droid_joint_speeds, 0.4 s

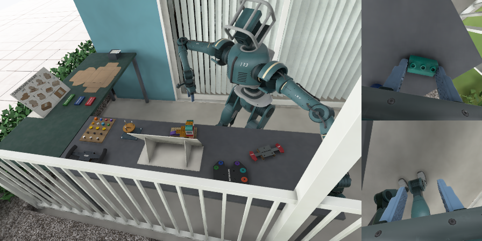R joints 99 66 -118 131 -101 73 75, 327 -251 117, 0 0 -100, -15 -99 0, 56. L joints 77 85 -132 42 136 -56 -63, 219 760 20, 1 0 -100, 11 99 0, 50. Torso joints 410. Base. Camera 941 819 1129, -29 -64 -71, -84 53 -13

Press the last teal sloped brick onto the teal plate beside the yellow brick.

[0.00, 0.00, 0.00, 0.00, 0.00, 0.00, 0.00, 0.49, 0.12, 0.08, 0.05, 0.08, -0.20, -0.05, 0.08, 0.67, 0.000, 0.000, 0.000, 0.000]
